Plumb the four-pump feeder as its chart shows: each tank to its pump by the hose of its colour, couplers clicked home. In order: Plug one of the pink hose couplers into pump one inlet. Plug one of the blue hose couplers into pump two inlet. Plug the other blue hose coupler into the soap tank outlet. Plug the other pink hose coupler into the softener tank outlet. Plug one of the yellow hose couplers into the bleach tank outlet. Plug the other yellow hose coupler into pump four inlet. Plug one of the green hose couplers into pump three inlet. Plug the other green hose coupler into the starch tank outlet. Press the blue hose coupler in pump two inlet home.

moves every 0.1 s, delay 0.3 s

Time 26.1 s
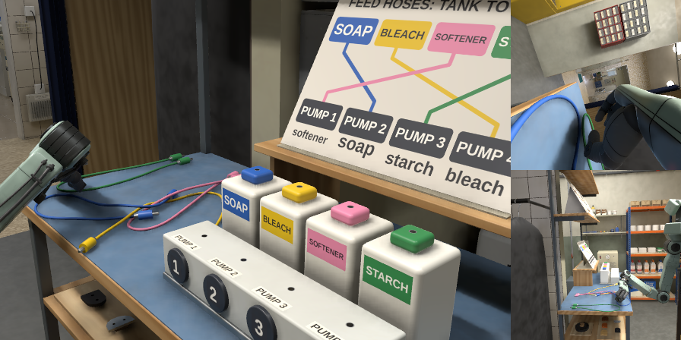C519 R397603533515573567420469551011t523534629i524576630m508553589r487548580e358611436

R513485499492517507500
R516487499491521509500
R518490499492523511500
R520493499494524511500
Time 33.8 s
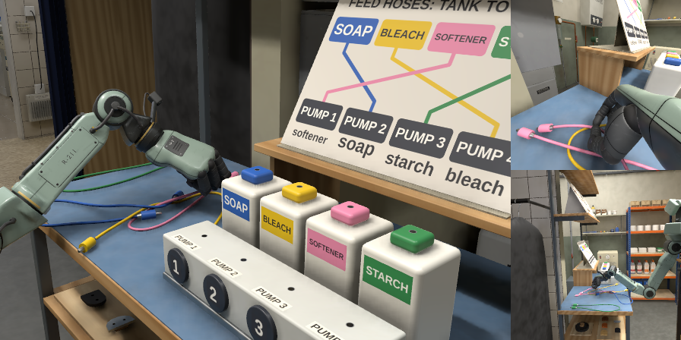C519 R479601517530585543587495450000t522546630i525562632m508554576r487552567e379602454

R506511491500497500500
R503506495t503522486i504481486m500500501r500499501
Rt501511492i502492492m500499506r500498505
Rt500498497i499506498m500498512r500497508
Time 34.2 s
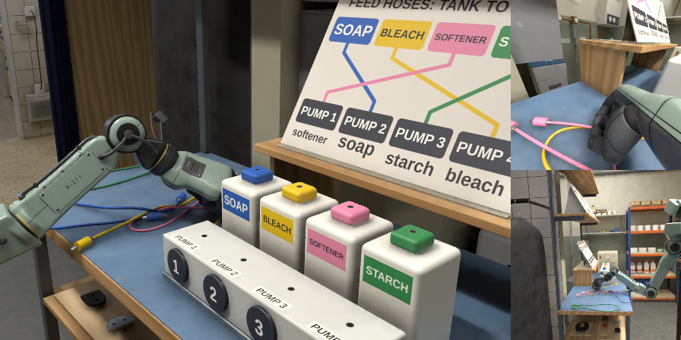C519 R485609507522585549594495467000t522546630i525562632m508554576r487552567e378604446

Rt500494499i499511499m499500509r500499506
Rt500492500i499511500m499500507r500499507
Rt499493501i499507501r500499506
Rt499495500i499502500m500500502
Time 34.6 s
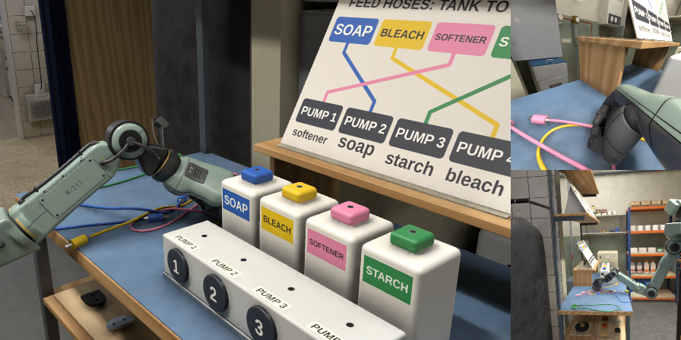C519 R486610506522585549594494468000t523546629i525564630m508553582r487550572e378605445

Rm500500502
R500496500t500494500i500503500
R500489500t500492500i500505500
R500481500t500495500i499504500
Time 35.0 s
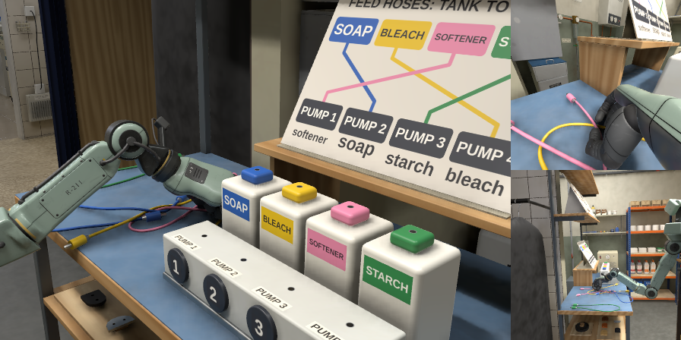C519 R486610506522585549594494468007t522538628i524574630m508553588r487548579e378605445

R500476500t500500501
R500476500
R500479500t500502500
R500486500
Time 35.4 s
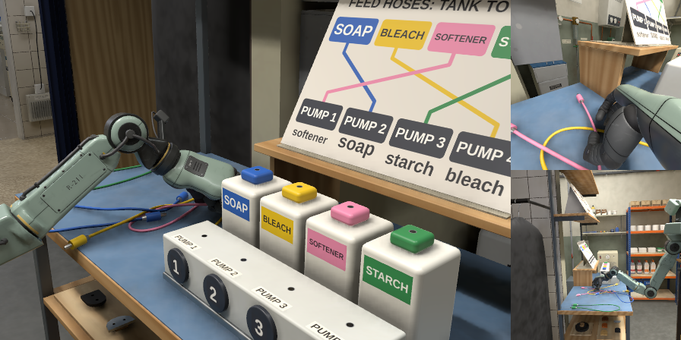C519 R486607506522585549594494468015t522531628i524578630m508553590r487548580e380604446

hold
hold
hold
hold
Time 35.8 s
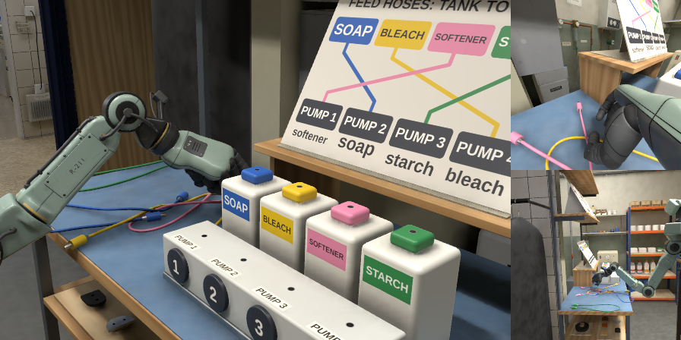C519 R486597506522585549594494467014t522533629i523579630m508553590r487548580e383602448

hold
R501495504500503501500
R502491508499508502500
R504493513498515503500
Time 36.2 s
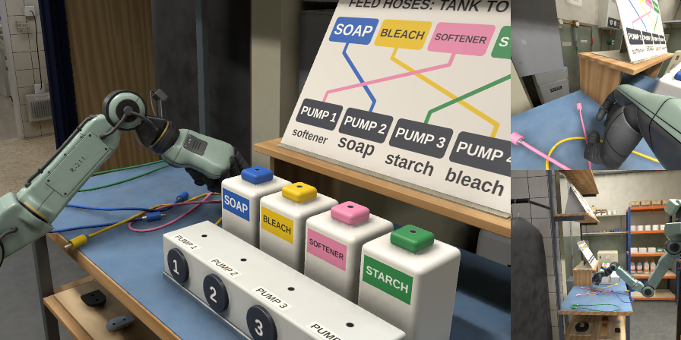C519 R486596506522585549594494468014t522533628i523579630m508553590r487548580e384602448

R507497517498520504500
R512501518498524503500
R516502517498526501500
R518502514499527499500
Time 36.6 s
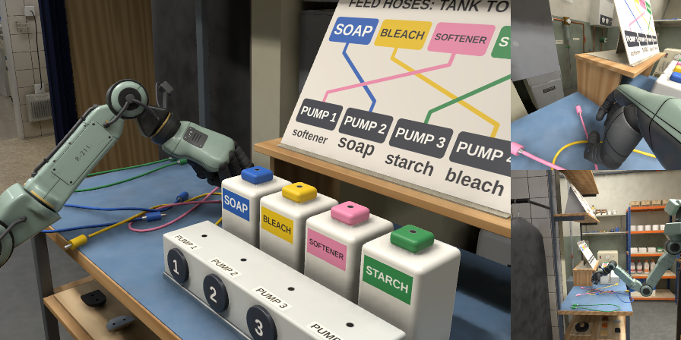C519 R487594508524585546591496459014t522533628i523579630m508553590r487548580e387599454

R519502511499526499500
R519503508500523499500
R520503505500522498500
R519504503499520497500
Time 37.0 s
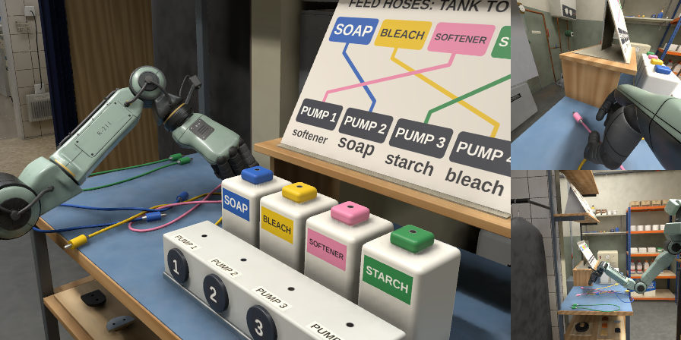C519 R494595515538587531566498425014t522533628i523579630m508553590r487548580e393589468

R516506501499517497500
R512509500500513498500
R508510499500508499500
R504509499500503499500
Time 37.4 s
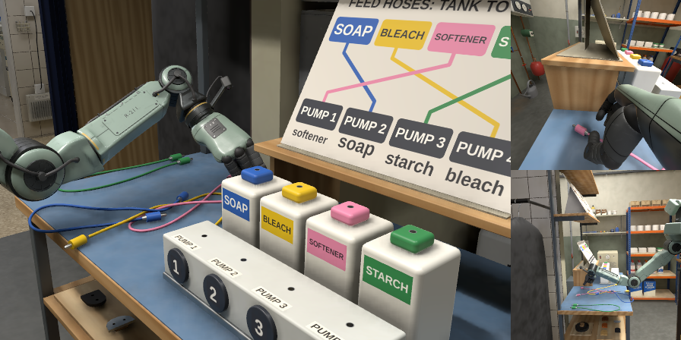C519 R503596517547586518541496409014t522533628i523579630m508553590r487548580e401576479

hold
hold
R499499500500500500500
R500500500
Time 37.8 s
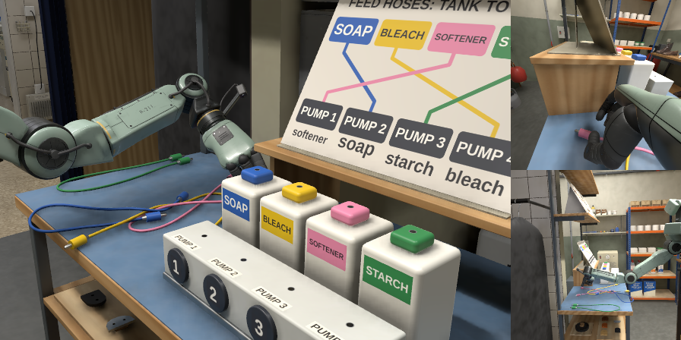C519 R508600517552585508524495403014t522533628i523579630m508553590r487548580e405569482

hold
R500500500
R502501501
R507504502
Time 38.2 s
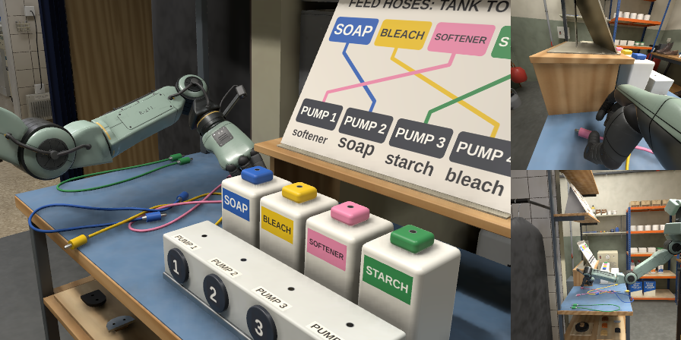C519 R508601517552585508524495403014t522533628i523579630m508553590r487548580e405569482

R512508503
R513515503500501500500
R510517502
R504515501
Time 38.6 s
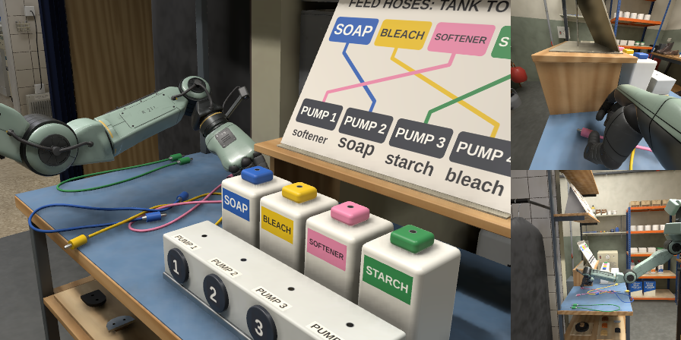C519 R509602517552585508524495403014t522533628i523579630m508553590r487548580e406568483

R500513500
R500511500
R500508500
hold
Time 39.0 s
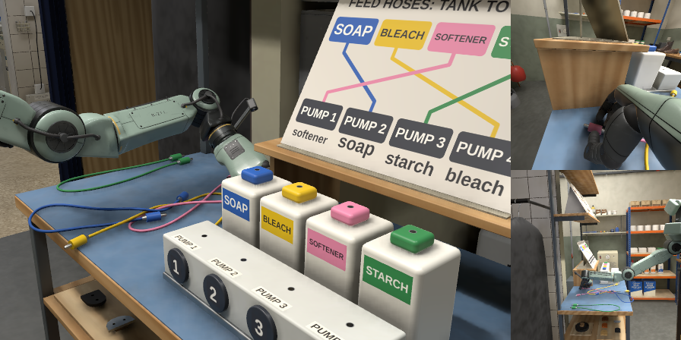C519 R513609518553585508523494403014t522533628i523579630m508553590r487548580e409562484

Rt500500501
R500503499i500499500
Rt500504501i501495500
hold
